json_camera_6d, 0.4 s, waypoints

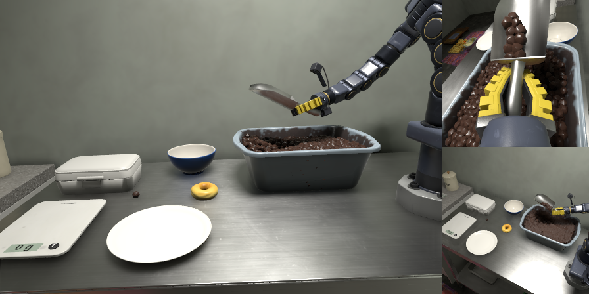R 219 -104 833, -88 38 -26, -25 8 96, 0. Camera 330, -4 -96 -28
{"arm": {"position": [0.219, -0.104, 0.833], "rotation": [-0.391, -0.920, -0.031, -0.254, 0.075, 0.964], "gripper": 0.000}}

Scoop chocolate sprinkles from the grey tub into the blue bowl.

{"arm": {"position": [0.170, -0.110, 0.824], "rotation": [-0.559, -0.828, 0.036, -0.143, 0.139, 0.980], "gripper": 0.000}}
